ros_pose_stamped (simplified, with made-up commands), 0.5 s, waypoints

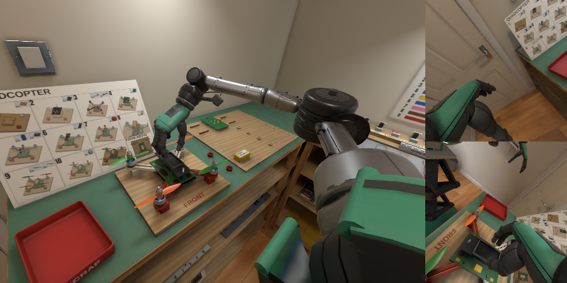R 503 -315 990, -1 1 -100, 4 100 1, 32, tips 15 23 124, 24 70 125, 6 70 125, -10 40 66, -21 39 60. L 432 286 1086, 1 0 -100, -100 1 -1, 96, tips 15 12 123, 21 -106 124, 4 -106 125, -13 -107 122, -28 -104 102. Base. Head -46 26. Camera 127 -66 1305, 56 -64 -52, -71 -70 10
right_pose: {position: {x: 0.5030, y: -0.3150, z: 0.9905}, orientation: {x: -0.018, y: -1.000, z: -0.004, w: 0.006}}
right_gripper: {position: 0.0322}
right_thumb: {thumb_x: 0.0150, thumb_y: 0.0230, thumb_z: 0.1243}
right_index: {index_x: 0.0238, index_y: 0.0699, index_z: 0.1251}
right_middle: {middle_x: 0.0065, middle_y: 0.0704, middle_z: 0.1251}
right_ring: {ring_x: -0.0096, ring_y: 0.0405, ring_z: 0.0657}
right_little: {little_x: -0.0213, little_y: 0.0388, little_z: 0.0597}
left_pose: {position: {x: 0.4318, y: 0.2862, z: 1.0858}, orientation: {x: -0.705, y: 0.710, z: -0.003, w: 0.005}}
left_gripper: {position: 0.0960}
left_thumb: {thumb_x: 0.0151, thumb_y: 0.0120, thumb_z: 0.1231}
left_index: {index_x: 0.0211, index_y: -0.1057, index_z: 0.1242}
left_middle: {middle_x: 0.0040, middle_y: -0.1062, middle_z: 0.1253}
left_ring: {ring_x: -0.0125, ring_y: -0.1069, ring_z: 0.1215}
left_little: {little_x: -0.0281, little_y: -0.1044, little_z: 0.1022}
base: {forward: 0.0000, left: 0.0000, turn_left: 0.000}
head: {pan: -0.798, tilt: 0.455}

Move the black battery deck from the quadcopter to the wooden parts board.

right_pose: {position: {x: 0.5047, y: -0.3155, z: 0.9599}, orientation: {x: -0.014, y: -1.000, z: -0.004, w: 0.006}}
right_gripper: {position: 0.0603}
right_thumb: {thumb_x: 0.0149, thumb_y: 0.0090, thumb_z: 0.1243}
right_index: {index_x: 0.0239, index_y: 0.0841, index_z: 0.1251}
right_middle: {middle_x: 0.0065, middle_y: 0.0847, middle_z: 0.1252}
right_ring: {ring_x: -0.0096, ring_y: 0.0400, ring_z: 0.0651}
right_little: {little_x: -0.0210, little_y: 0.0392, little_z: 0.0593}
left_pose: {position: {x: 0.4319, y: 0.2863, z: 1.0857}, orientation: {x: -0.705, y: 0.710, z: -0.003, w: 0.005}}
base: {forward: 0.0000, left: 0.0001, turn_left: 0.000}
head: {pan: -0.796, tilt: 0.455}
